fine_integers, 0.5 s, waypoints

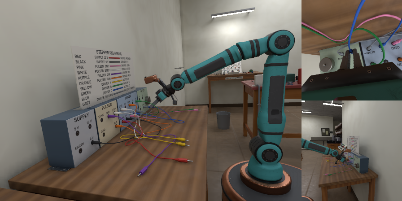R 669 237 66, 74 23 -63, -30 95 0, 11. Camera 3 1161 310, 58 -80 -18, -81 -57 -9
66943,23654,6586,-3395,22339,1630,1052

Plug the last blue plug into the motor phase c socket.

70011,24845,4986,-3388,22313,1642,0
